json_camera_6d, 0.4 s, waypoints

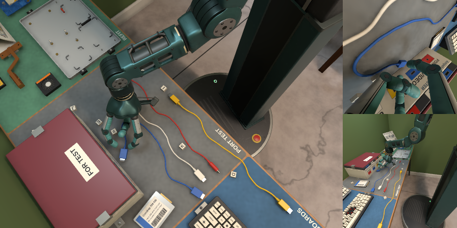R -140 82 791, -7 91 41, -11 40 -91, 39, tips 0 30 106, 23 13 152, -23 13 153. Base. Camera 1594, -3 -34 -94
{"arm": {"position": [-0.140, 0.082, 0.791], "rotation": [0.991, 0.109, -0.074, -0.112, 0.402, -0.909], "gripper": 0.039, "thumb": [0.000, 0.030, 0.106], "index": [0.023, 0.013, 0.152], "middle": [-0.023, 0.013, 0.153]}, "base": [0.000, 0.000, 0.000]}

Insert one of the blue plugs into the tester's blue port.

{"arm": {"position": [-0.140, 0.092, 0.809], "rotation": [0.991, 0.110, -0.074, -0.113, 0.402, -0.909], "gripper": 0.039, "thumb": [0.000, 0.030, 0.106], "index": [0.023, 0.014, 0.152], "middle": [-0.024, 0.014, 0.153]}, "base": [0.000, 0.000, 0.000]}
